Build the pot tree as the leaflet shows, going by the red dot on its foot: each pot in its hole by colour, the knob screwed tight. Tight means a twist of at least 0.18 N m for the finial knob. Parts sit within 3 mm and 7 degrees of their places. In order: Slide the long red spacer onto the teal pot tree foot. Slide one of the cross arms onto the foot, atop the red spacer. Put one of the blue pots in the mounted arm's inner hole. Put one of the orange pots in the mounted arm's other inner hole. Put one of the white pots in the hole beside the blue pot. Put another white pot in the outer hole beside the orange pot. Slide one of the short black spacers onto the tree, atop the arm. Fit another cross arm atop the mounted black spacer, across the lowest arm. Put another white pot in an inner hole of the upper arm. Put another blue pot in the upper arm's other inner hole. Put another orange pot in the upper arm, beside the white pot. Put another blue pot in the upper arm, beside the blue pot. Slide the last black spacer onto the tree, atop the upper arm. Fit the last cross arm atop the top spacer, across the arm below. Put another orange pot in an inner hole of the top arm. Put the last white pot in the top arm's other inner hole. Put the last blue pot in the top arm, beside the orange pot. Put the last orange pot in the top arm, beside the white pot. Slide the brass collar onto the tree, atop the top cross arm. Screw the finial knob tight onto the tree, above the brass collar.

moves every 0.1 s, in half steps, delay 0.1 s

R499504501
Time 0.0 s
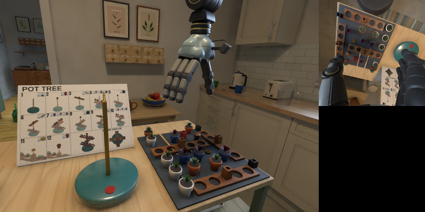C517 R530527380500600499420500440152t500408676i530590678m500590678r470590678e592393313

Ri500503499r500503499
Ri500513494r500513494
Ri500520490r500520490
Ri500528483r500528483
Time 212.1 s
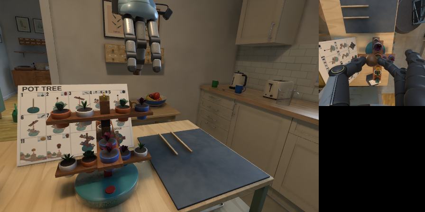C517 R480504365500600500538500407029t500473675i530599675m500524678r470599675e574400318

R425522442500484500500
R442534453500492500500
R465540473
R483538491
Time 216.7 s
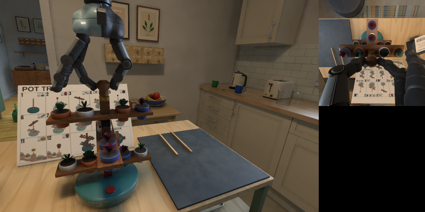C517 R464518353501600498400501492029t500472675i530599675m500524677r470599675e554403306

R497502500500596497500
R497504500501594499500
R497502500501594499500
R497502500501596499500
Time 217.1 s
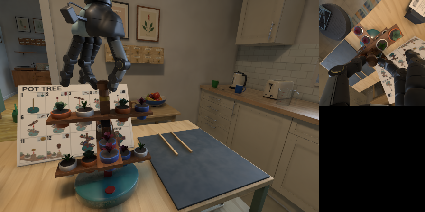C517 R465518353501600498413502550029t500472675i530599675m500524677r470599675e551403301

R497504500501596499500
R497502500501594499500
R497502500499594499500
R497504500500596500500
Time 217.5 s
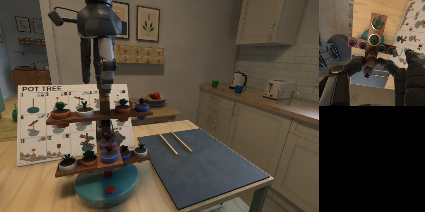C517 R465518353501600498465502594029t500472675i530599675m500524678r470599675e548403297

R497502500501596499500
R497502500500594497500
R496504501500594497500
R496502501501594499500
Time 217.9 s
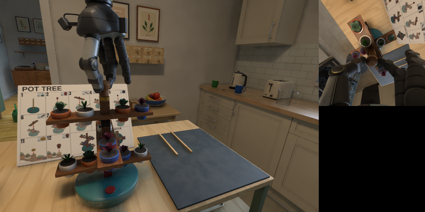C517 R465518353501600498533502594029t500473675i530599675m500525678r470599675e545404292

R497502500501596499500
R497504500501594499500e499488453
R497504503501594499500
R499502501501594499500
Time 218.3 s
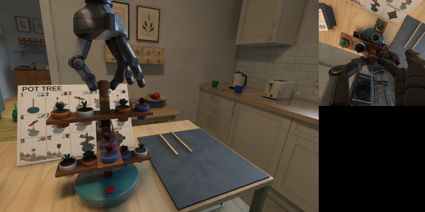C517 R465518352501600498586500552029t500473675i530599675m500525678r470599675e541405286

R499504501501594499500
R499504501500594497500
R499504501500592497500
R499504501500562500500
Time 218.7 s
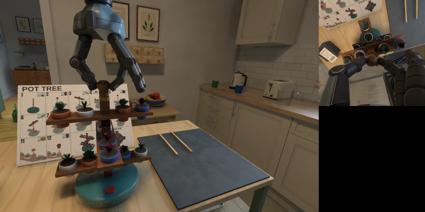C517 R465518352501600498599498485029t500473675i530599675m500524678r470599675e537407281

R499502501500526500500
hold
hold
R499502501500500500500t500508498m500488496
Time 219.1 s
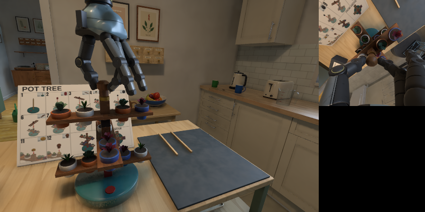C517 R465518352501600498594498466029t500473675i530599675m500524678r470599675e536407280

R499504501500502500500t500503499m500495498
Rt500499500m500501500
R499504501500496500500
R499504501500464500500t500499500m500501500
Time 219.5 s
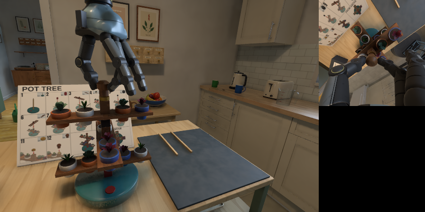C517 R465518352501600498594499465031t500471676i530599675m500526678r470599675e536407279

R499502504500428500500m500501500
R499502504499408501500t500498500m500502500
R499502504499406501500t500496500m500503500
R497502503499406501500t500497500m500503500
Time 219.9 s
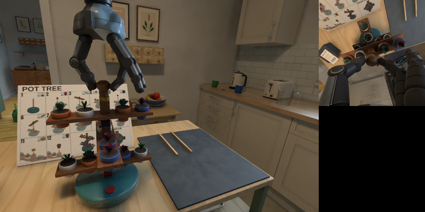C517 R465518352501600498597499524035t500469676i530599675m500528678r470599675e540405284

R497502503499406501500i500511493m500503500r500511493
R499502504499406501500i500515491r500518488
R499502504499408501500i500515490r500519487
R497502503499408501500i500513490m500501500r500515489
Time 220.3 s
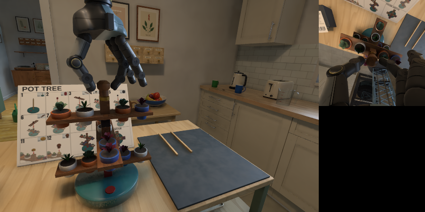C517 R465518352501600498566500575040t500467676i530611668m500530678r470611667e544404290

R497504503499410501500i500506495r500509493
R497504503499410501500i500507494r500506495
R497502503499410501500
R497502503499410501500i500505496
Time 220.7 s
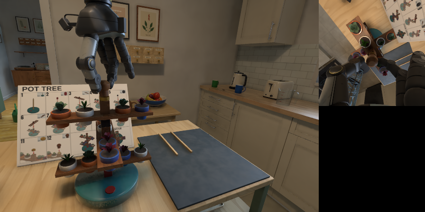C517 R465518352501600498505502600040t500467676i530615665m500531678r470623658e547403295

R499502504499410501500
R497504503499410501500i500506495
R497504503499410501500
R499502501499410501500i500505496
